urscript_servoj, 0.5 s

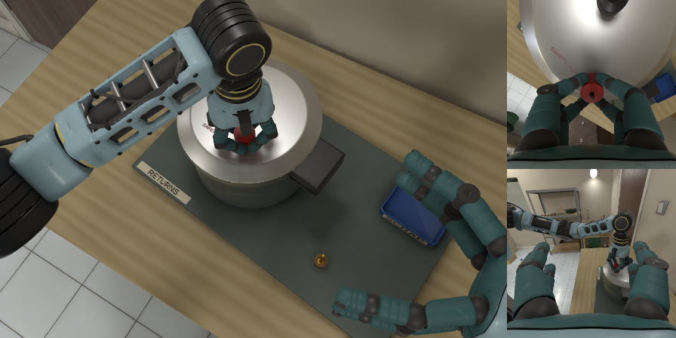R joints 34 19 -1 102 -74 89 -133, 476 -90 436, -1 100 -7, 100 1 -4, 112, tips 19 -66 131, 19 66 131, -19 66 131, -19 -66 131. L joints 65 12 -45 60 47 -107 164, 590 135 212, 0 0 -100, 67 -74 0, 8, tips 19 13 131, 19 -12 131, -19 -7 131, -19 8 131. Torso joints 794. Base. Camera 344 -61 807, 32 24 -92, 52 -86 -5
servoj([0.5850, 0.3308, -0.0164, 1.7715, -1.2933, 1.5464, -2.3296]) # right
rq_move(0) # right
set_thumb([0.019, -0.066, 0.131]) # right
set_index([0.019, 0.066, 0.131]) # right
set_middle([-0.019, 0.066, 0.131]) # right
set_ring([-0.019, -0.066, 0.131]) # right
servoj([1.1288, 0.2089, -0.7895, 1.0555, 0.8280, -1.8684, 2.8583]) # left
rq_move(236) # left
set_thumb([0.019, 0.013, 0.131]) # left
set_index([0.019, -0.012, 0.131]) # left
set_middle([-0.019, -0.007, 0.131]) # left
set_ring([-0.019, 0.008, 0.131]) # left
set_torso([0.794])
set_base([0.000, 0.000, 0.0000])

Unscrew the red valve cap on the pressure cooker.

servoj([1.1296, 0.2085, -0.7895, 1.0541, 0.8278, -1.8682, 2.8576]) # left
rq_move(200) # left
set_thumb([0.018, 0.022, 0.131]) # left
set_index([0.019, -0.020, 0.130]) # left
set_middle([-0.019, -0.020, 0.130]) # left
set_ring([-0.019, 0.021, 0.130]) # left
set_base([0.000, 0.000, -0.0002])
